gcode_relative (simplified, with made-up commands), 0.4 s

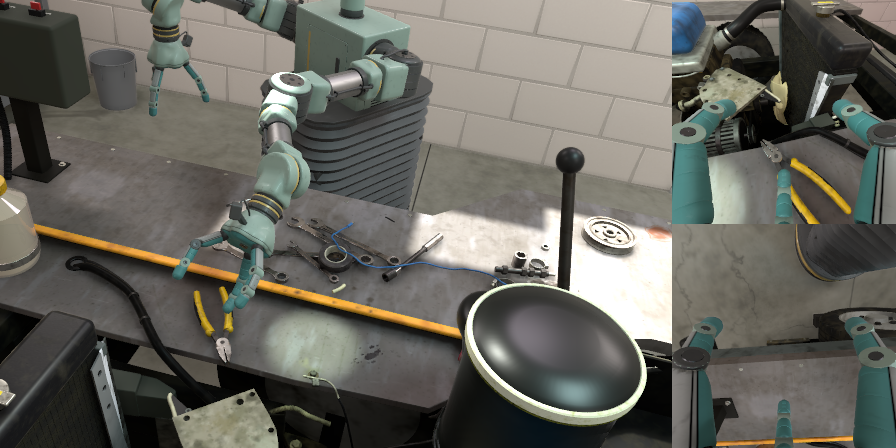R 507 -107 120, 0 0 -100, 0 100 0, 142, tips 0 -82 147, 71 41 147, -71 41 147. L 774 525 97, 80 33 -50, 56 -70 45, 119, tips 0 68 146, 58 -33 147, -59 -34 147. Camera 1146 1161 796, -56 -57 -60, -75 65 9

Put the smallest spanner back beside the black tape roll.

T1 G91 G1 X0.0 Y0.5 Z0.1
T2 G91 G1 X34.7 Y8.2 Z-13.1 A0.4 B-0.3 C-0.7 S120.0
